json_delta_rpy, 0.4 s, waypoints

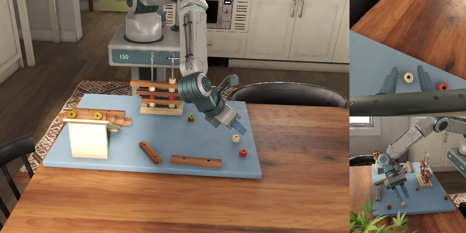R 609 336 831, -36 62 -70, 87 50 0, 38. Camera 1604 166 1402, -88 -2 -48, -3 100 3

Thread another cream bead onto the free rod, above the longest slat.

{"arm": {"position": {"x": -0.9, "y": 0.7, "z": -34.4}, "rotation": {"roll": 0.1, "pitch": -0.6, "yaw": 0.0}}}
